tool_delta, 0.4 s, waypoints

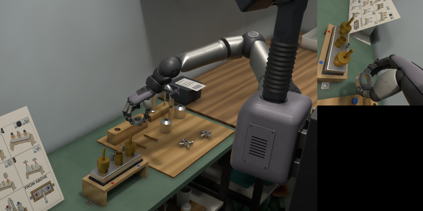R -15 751 1390, 0 100 0, -97 0 -24, 28, tips 13 18 104, 20 59 105, 5 59 105, -8 36 47. Base. Camera 928, 3 45 89, 100 -7 0

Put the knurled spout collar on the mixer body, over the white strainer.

R576555471500500459486t501513497i499493498m500493498r500499501 B500500500
